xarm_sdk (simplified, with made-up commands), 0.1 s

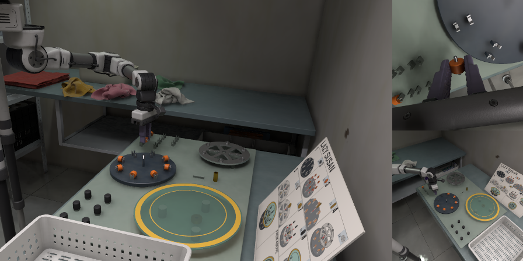R 624 -183 87, 0 0 -100, -77 -63 0, 20. Base. Camera 313 -1303 579, 40 84 -36, 91 -40 7
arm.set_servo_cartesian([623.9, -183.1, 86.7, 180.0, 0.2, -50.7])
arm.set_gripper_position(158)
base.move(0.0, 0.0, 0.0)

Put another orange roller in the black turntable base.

arm.set_servo_cartesian([605.6, -195.2, 87.8, 180.0, 0.1, -60.1])
arm.set_gripper_position(3)
